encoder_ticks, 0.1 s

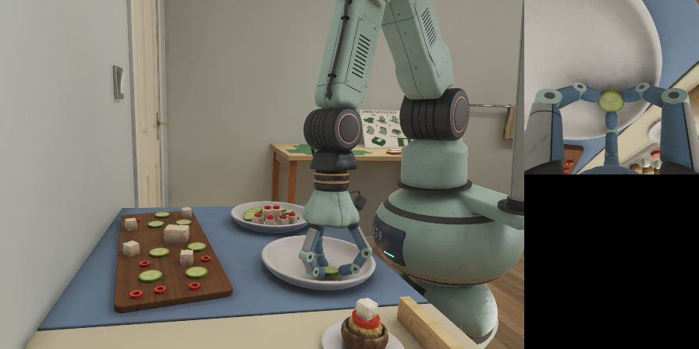R joints -31 27 129 8 15 -69, 300 223 16, -1 11 -99, -4 99 11, 33, tips 0 -25 132, 21 11 132, -21 12 132. Torso joints 291. Base. Camera 525 780 309, -17 -96 -20, -98 17 3
1693,2355,3519,2136,2220,1264,33,0,-25,132,21,11,132,-21,12,132,291,0,0,2048

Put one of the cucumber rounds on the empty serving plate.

1693,2358,3520,2138,2216,1262,18,0,-23,131,18,10,130,-18,10,130,291,0,0,2048
